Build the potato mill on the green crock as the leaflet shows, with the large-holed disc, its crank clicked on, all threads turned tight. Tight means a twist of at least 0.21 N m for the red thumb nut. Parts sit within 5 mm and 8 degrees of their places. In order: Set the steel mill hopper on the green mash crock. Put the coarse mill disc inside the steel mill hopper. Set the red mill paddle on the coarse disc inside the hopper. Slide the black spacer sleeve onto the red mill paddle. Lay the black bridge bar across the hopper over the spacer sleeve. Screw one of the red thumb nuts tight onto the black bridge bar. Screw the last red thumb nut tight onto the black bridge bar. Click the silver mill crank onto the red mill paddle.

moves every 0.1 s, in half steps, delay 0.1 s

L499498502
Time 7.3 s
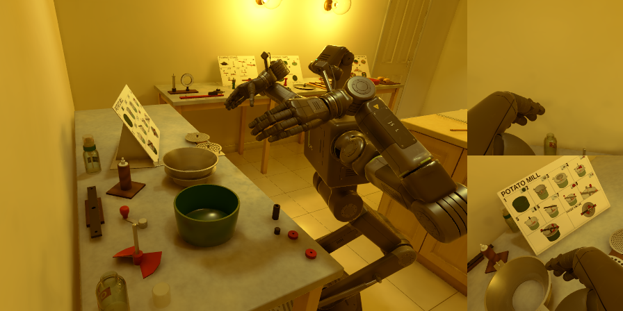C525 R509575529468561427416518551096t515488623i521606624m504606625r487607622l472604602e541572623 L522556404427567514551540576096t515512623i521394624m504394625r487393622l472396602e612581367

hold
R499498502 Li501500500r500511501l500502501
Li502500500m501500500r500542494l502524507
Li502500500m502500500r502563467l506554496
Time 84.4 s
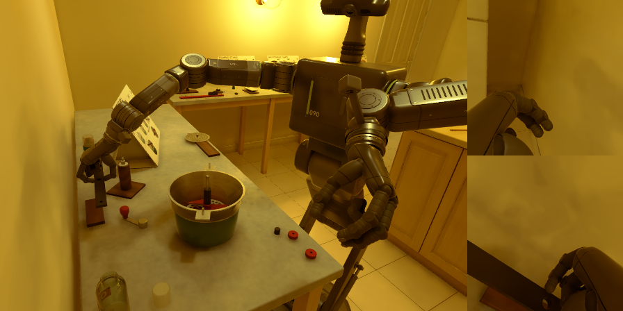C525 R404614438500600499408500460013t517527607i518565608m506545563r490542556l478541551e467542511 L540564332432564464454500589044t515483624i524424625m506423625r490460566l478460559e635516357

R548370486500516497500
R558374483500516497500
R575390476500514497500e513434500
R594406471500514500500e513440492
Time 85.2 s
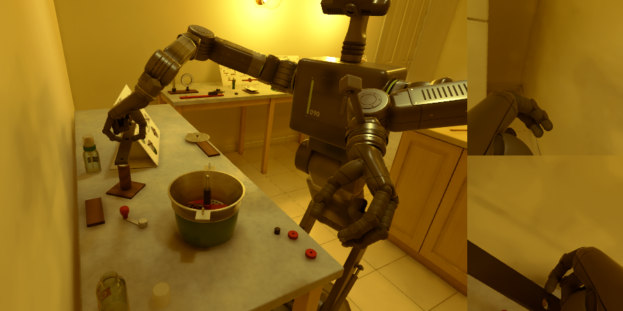C525 R435578428500600498402500480013t517527607i518565608m506545563r490542556l478541551e471519513 L540564332432564464454500589044t515483624i524424625m506423625r490460566l478460559e634516357

R634498458500514497500
R631498458501514498500
R632498456501514498500e527474420
R631498458500514500500e533474415
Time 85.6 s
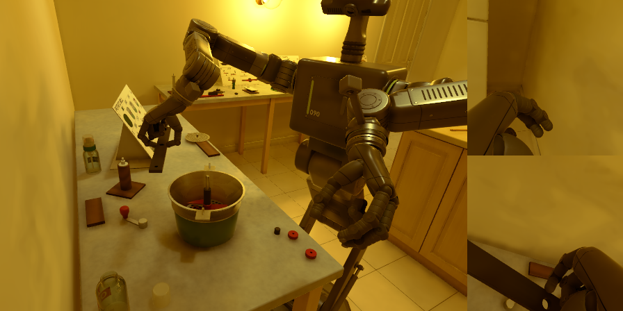C525 R461578419501600498400500490013t517527607i518565608m506545563r490542556l478541551e474515502 L540564332432564464454500589044t515483624i524424625m506423625r490460566l478460559e634516357

R627500460498514499500e536480415
R616508464498514499500
R582530477500510497500
R550548487501506498500
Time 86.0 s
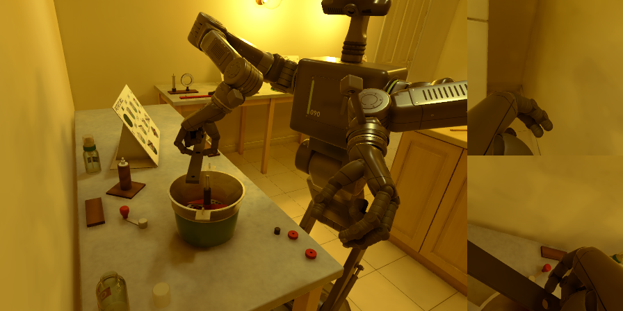C525 R484579411500600497400500500013t517527607i518565608m506545563r490542556l478541551e480510486 L540564332432564464454500589044t515483624i524424625m506423625r490460566l478460559e634516357

R517538498
R504516501
R499500504498500499500
hold
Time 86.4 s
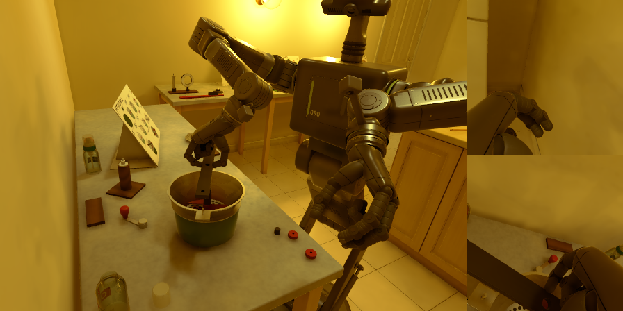C525 R488586410501600497400501501013t517527607i518565608m506545563r490542556l478541551e482513480 L540564332432564465454500589044t515483624i524424625m506423625r490460566l478460559e634516357

hold
R498506519
R496514535
R494522548500502497500
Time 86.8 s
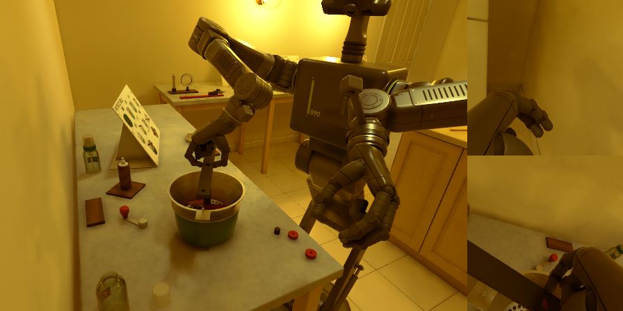C525 R488587412501600497400501501013t517527607i518565608m506545563r490542556l478541551e482514480 L540564332432564465454500589044t515483624i524424625m506423625r490460566l478460559e634516357

R494520548
R496522549
R498522546501500498500
R497524540
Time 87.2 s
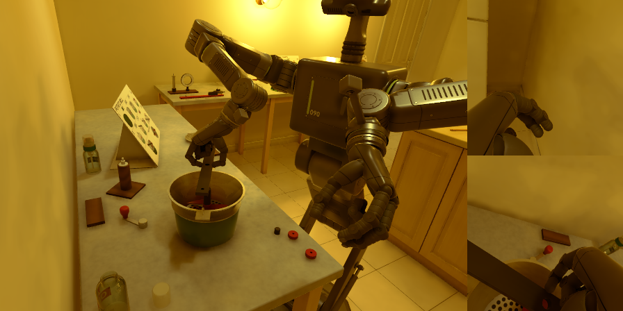C525 R487591420502600497400502502013t517527607i518565608m506545563r490542556l478541551e478515487 L540564332432564465454500589044t515483624i524424625m506423625r490460566l478460559e634516357

R498528533500500497500
R499534522
R500538510501500498500
R499532504
